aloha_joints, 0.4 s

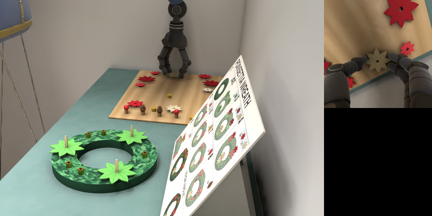R joints 95 -9 -116 77 -64 11 35, 726 269 30, 0 0 -100, -80 60 1, 57, tips 0 -41 176, 15 38 178, -15 39 178. Torso joints 765. Base. Camera 798 -1172 476, -7 92 -40, 99 10 3
[1.661, -0.160, -2.031, 1.351, -1.121, 0.187, 0.609, 0.37, 0.000, -0.041, 0.176, 0.015, 0.038, 0.178, -0.015, 0.039, 0.178, 0.765, 0.000, 0.000, 0.000]

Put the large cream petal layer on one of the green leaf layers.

[1.661, -0.160, -2.030, 1.351, -1.121, 0.187, 0.609, 0.19, 0.000, -0.029, 0.176, 0.015, 0.025, 0.178, -0.015, 0.026, 0.178, 0.765, 0.000, 0.000, 0.000]
